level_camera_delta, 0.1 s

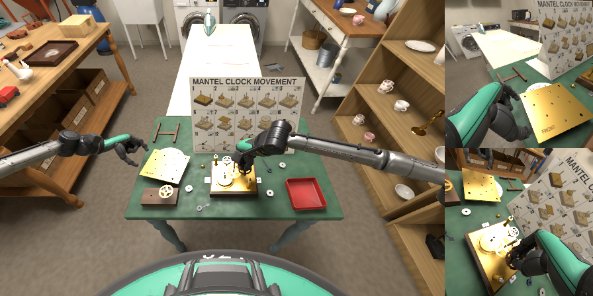R 79 532 341, 6 99 -15, -48 16 86, 0, tips 15 40 124, 24 55 126, 6 51 125, -10 41 59, -21 41 54. L -312 573 414, 53 84 -15, -26 -1 -97, 40, tips 15 -9 124, 15 -84 125, 6 -44 75, -10 -40 66, -21 -39 60. Base. Head 0 52. Camera 1489, 0 78 62, 100 0 0

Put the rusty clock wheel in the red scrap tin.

R502490498510500505500t501506498i499497499m500498499r500500501l500500500 L500500500500500500501t500500500i500500500m500500500r500500500l500500499 B500500500 E500500
